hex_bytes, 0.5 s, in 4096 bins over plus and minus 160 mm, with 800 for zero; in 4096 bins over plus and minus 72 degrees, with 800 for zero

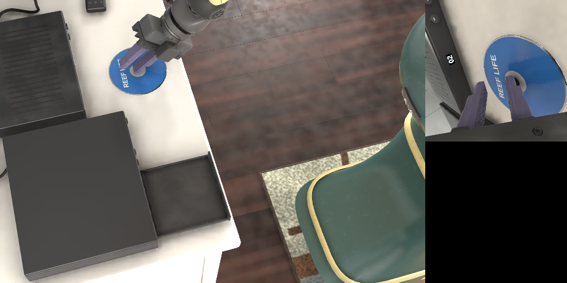R -110 1070 720, -66 72 -19, 69 69 21, 27. Camera 1096, 4 89 46, 100 -5 0

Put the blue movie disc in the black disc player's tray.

7FD9AB64C800800800BFA
